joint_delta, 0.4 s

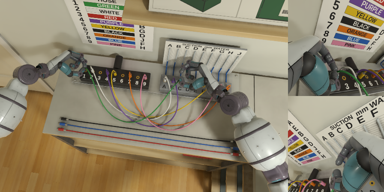R joints 107 44 -71 83 111 -27 39, 938 -78 144, -1 92 -39, 100 1 0, 3, tips 24 42 133, 27 76 135, 9 54 93. L joints 106 57 -70 72 123 -43 13, 930 343 89, 1 -80 -60, -100 -2 1, 0, tips 23 -49 134, 27 -67 136, 9 -55 84. Torso joints 292. Base. Camera 478 -9 1094, 34 6 -94, 16 -99 -1

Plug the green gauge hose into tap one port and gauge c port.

R500500500500500500501500t500499499i500501500m500500500 L498497498509490509512500t502495497i501505497m500500501
